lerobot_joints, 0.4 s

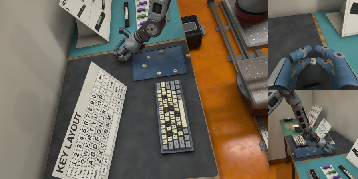R joints -19 42 116 42 -35 73, 942 121 28, 78 -14 -62, -18 -98 -1, 7, tips 18 -11 147, 18 12 147, -18 14 148, -18 -14 148. Torso joints 405. Base. Camera 736 840 731, 16 -57 -81, -98 3 -21
{"j1.pos": -18.6, "j2.pos": 42.4, "j3.pos": 116.3, "j4.pos": 42.1, "j5.pos": -34.5, "j6.pos": 72.6, "grip.pos": 6, "thumb_x.pos": 18.4, "thumb_y.pos": -11.0, "thumb_z.pos": 146.8, "index_x.pos": 18.4, "index_y.pos": 12.3, "index_z.pos": 146.6, "middle_x.pos": -18.4, "middle_y.pos": 14.3, "middle_z.pos": 147.6, "ring_x.pos": -18.4, "ring_y.pos": -14.4, "ring_z.pos": 148.0, "t1.pos": 405.0, "forward.pos": 0.0, "left.pos": 0.0, "turn_left.pos": 0.0}

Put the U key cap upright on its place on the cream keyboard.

{"j1.pos": -18.5, "j2.pos": 41.8, "j3.pos": 116.4, "j4.pos": 42.7, "j5.pos": -34.0, "j6.pos": 71.7, "grip.pos": 0, "thumb_x.pos": 18.4, "thumb_y.pos": -4.8, "thumb_z.pos": 146.8, "index_x.pos": 18.4, "index_y.pos": 5.9, "index_z.pos": 146.6, "middle_x.pos": -18.4, "middle_y.pos": 12.8, "middle_z.pos": 146.3, "ring_x.pos": -18.4, "ring_y.pos": -10.8, "ring_z.pos": 146.8, "t1.pos": 404.9, "forward.pos": 0.0, "left.pos": 0.0, "turn_left.pos": 0.0}
